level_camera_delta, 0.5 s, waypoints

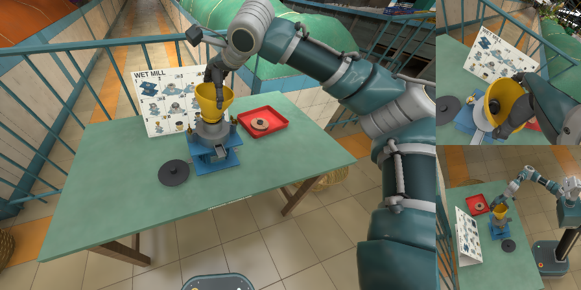R -17 258 450, -17 99 -2, -30 -3 95, 96, tips 15 -20 119, 21 114 120, 4 114 121, -13 111 120, -28 104 102. Base. Head -3 47. Camera 565, 0 74 67, 100 0 0

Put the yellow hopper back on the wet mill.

R502508501501500496500t497511502i498488504m501492502r501490503l500501500 B500500500 E500500
